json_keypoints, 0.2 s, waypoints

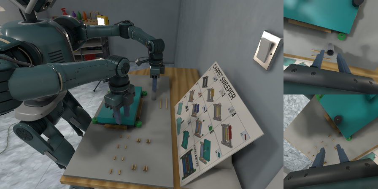R 423 -201 127, 1 0 -100, 44 90 1, 38. L 527 94 99, 0 0 -100, 0 100 0, 41. Base. Camera 553 -662 543, -10 83 -55, 99 12 0
{"right": {"points": [421.8, -201.8, 247.0, 410.0, -227.2, 126.8, 435.6, -175.3, 127.2]}, "left": {"points": [527.6, 93.5, 219.2, 527.2, 124.5, 99.3, 527.5, 63.5, 99.0]}, "base": [0.0, 0.0, 0.000]}

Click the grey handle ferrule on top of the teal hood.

{"right": {"points": [421.7, -201.6, 247.0, 409.9, -227.0, 126.8, 435.6, -175.1, 127.2]}, "left": {"points": [527.4, 93.7, 219.2, 527.0, 124.4, 99.3, 527.1, 63.5, 99.2]}}
